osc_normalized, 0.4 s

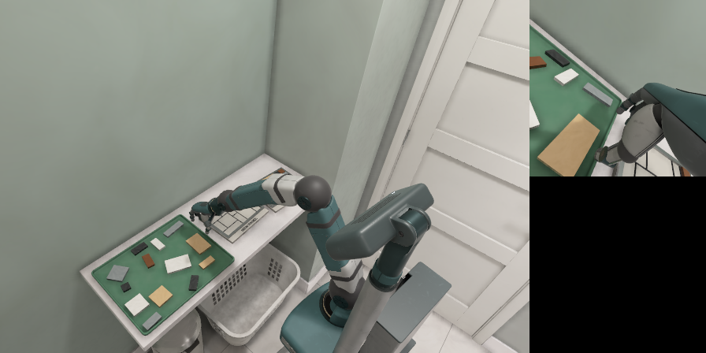R 627 173 73, 5 10 -99, 99 16 6, 46, tips 15 5 124, 15 88 126, 7 44 74. Base. Camera -173 604 1109, 55 -52 -65, -64 -76 7

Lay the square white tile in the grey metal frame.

[-0.204, 0.528, -0.006, 0.172, 0.047, 0.018, 0.04, 0.000, 0.000, 0.000, 0.000, 0.000, 0.000, 0.000, 0.000, 0.000, 0.000, 0.000, 0.000]
